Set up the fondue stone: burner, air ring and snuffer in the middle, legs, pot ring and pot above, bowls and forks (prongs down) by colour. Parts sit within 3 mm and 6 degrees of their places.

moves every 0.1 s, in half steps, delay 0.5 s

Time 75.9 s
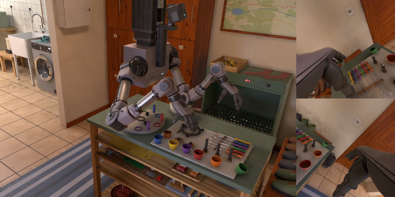C525 R551668526500600500581500442096t515488623i526605624m505606625r484606622l460602603e467668532 L625668590500600500419500558096t515512623i526395624m505394625r484394622l460398603e572683641

hold
B499501498
B497502494
B493504489
B490506483
B487509477
B484511472
B480513466
B477514460
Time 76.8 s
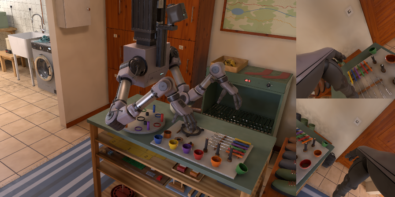C525 R548668527500600500580500440096t515488623i526605624m505606625r484606622l460602603e464668534 L623668589500600500420500560096t515512623i526395624m505394625r484394622l460398603e571683641

B474516455
B472519451
B470521447
B467523442
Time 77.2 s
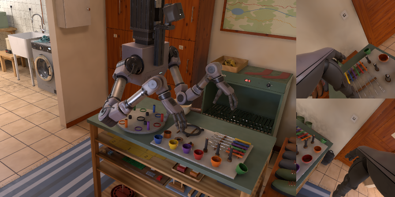C525 R534668531500600500575500434096t515488623i526605624m505606625r484606622l460602603e451668546 L614668587500600500425500566096t515512623i526395624m505394625r484394622l460398603e567683644

B465524437
B463525435
B461527430
B459529426
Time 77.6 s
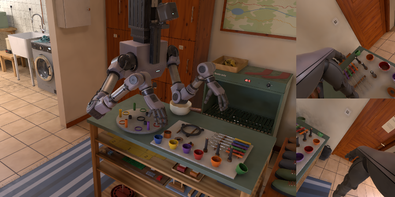C525 R511668542500600500565500424096t515488623i526605624m505606625r484606622l460602603e430667568 L598668585500600500436500576096t515512623i526395624m505394625r484394622l460398603e560683648

B457530423
B456531421
B455532419
B454533418
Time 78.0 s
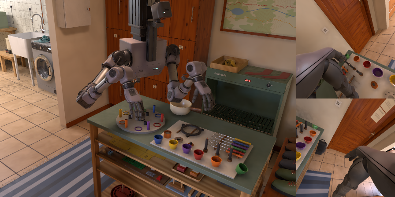C525 R482668561500600500548500412096t515488623i526605624m505606625r484606622l460602603e408667603 L576668586500600500452500588096t515512623i526395624m505394625r484394622l460398603e551683655

B453534416
B452535414
B452535413
B453534415
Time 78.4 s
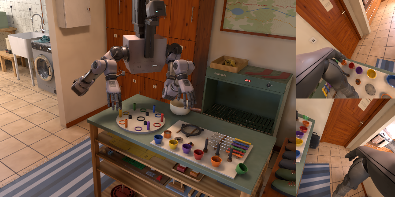C525 R453668591500600500526500403096t515488623i526605624m505606625r484606622l460602603e392667650 L550668593500600500474500597096t515512623i526395624m505394625r484394622l460398603e542683667

B453533416
B453534415
B453534415
B454533417
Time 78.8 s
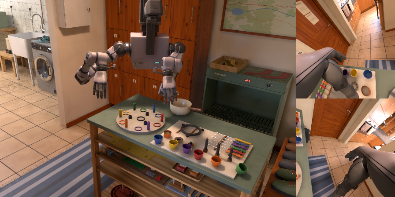C525 R431668631500600500500500400096t515488623i526605624m505606625r484606622l460602603e387667703 L526668608500600500500500600096t515512623i526395624m505394625r484394622l460398603e537683681

B456532420
B457531422
B457530423
B459528427
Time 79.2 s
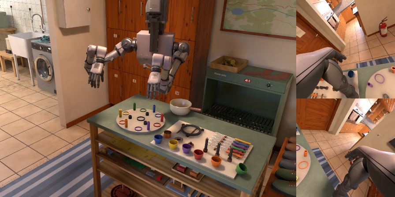C525 R420668674500600500475500403096t515488623i526605624m505606625r484606622l460602603e396667756 L506668628500600500526500597096t515512623i526395624m505394625r484394622l460398603e535683696

B460528429
B462527433
B465524439
B467523440
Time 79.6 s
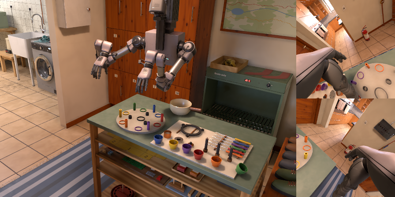C525 R420668716500600500452500412096t515488623i526605624m505606625r484606622l460602603e416667801 L493668651500600500548500588096t515512623i526395624m505394625r484394622l460398603e537683709

B469521444
B472518451
B474517456
B477515460
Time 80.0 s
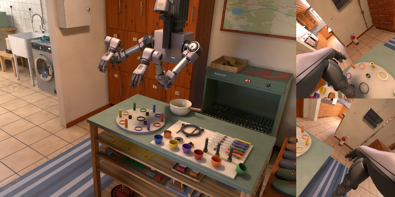C525 R428668751500600500435500424096t515488623i526605624m505606625r484606622l460602603e441667835 L486668672500600500565500576096t515512623i526395624m505394625r484394622l460398603e541683720

B480513465
B483511470
B486509476
B490507482
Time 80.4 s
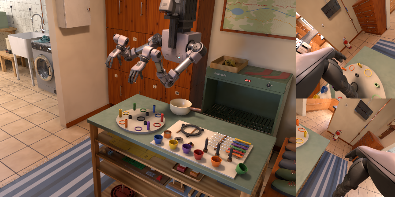C525 R439668776500600500424500435096t515488623i526605624m505606625r484606622l460602603e465667857 L484668689500600500576500565096t515512623i526395624m505394625r484394622l460398603e546683728

B493505487
B496502493
hold
hold
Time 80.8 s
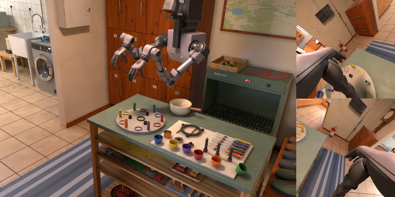C525 R448668790500600500419500442096t515488623i526605624m505606625r484606622l460602603e481667868 L484668700500600500582500558096t515512623i526395624m505394625r484394622l460398603e549683732

hold
hold
hold
hold
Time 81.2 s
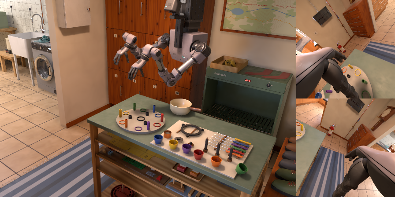C525 R450668794500600500417500444096t515488623i526605624m505606625r484606622l460602603e485668871 L484668702500600500583500556096t515512623i526395624m505394625r484394622l460398603e550683734

Lr501507501l500501500
Lr503533498l504518506
Lr505561474l510548499
Lr504553453l512560473
Lr501527451l508540454
Lr500506471l502514460
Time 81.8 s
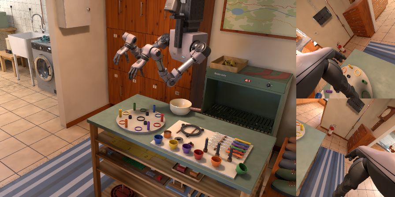C525 R450668794500600500417500444096t515488623i526605624m505606625r484606622l460602603e485668871 L484668702500600500583500556096t515512623i526395624m505394625r484395622l460398603e550683733

hold
Lr500500496l500500494
hold
L499502496497500499500r500500499
